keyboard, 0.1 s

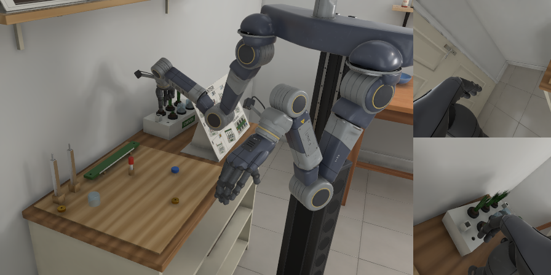R -167 644 1584, -1 100 1, 3 -1 100, 50, tips 15 14 125, 24 79 125, 6 80 126, -10 41 66, -22 39 60. L 103 510 764, 0 100 0, 81 0 59, 96, tips 15 12 123, 21 -106 124, 4 -106 125, -13 -107 122, -28 -104 102. Base. Camera 835, 2 45 89, 100 -5 0

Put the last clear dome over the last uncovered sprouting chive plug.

R> a8 s23 q3
